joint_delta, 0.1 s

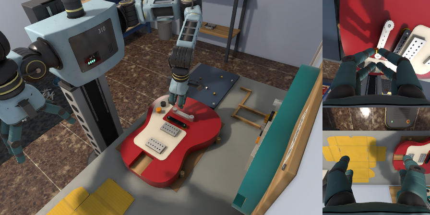R joints 0 108 28 113 -61 107 122, 354 -361 321, 0 0 -100, 0 100 0, 112, tips 19 -66 131, 19 66 131, -19 66 131, -19 -66 131. L joints 97 33 -102 103 -82 82 -6, 431 87 99, -8 0 -100, 26 -97 -2, 7, tips 19 12 131, 19 -11 131, -19 -8 130, -19 8 130. Torso joints 679. Base. Camera 776 -415 684, -47 53 -71, 80 60 -7

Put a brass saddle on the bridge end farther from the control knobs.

R501499500500501501500500t500500500i500500500m500500500r500500500 L471377515352505507347493t500497499i500504499m500500500r500500500 B500500500
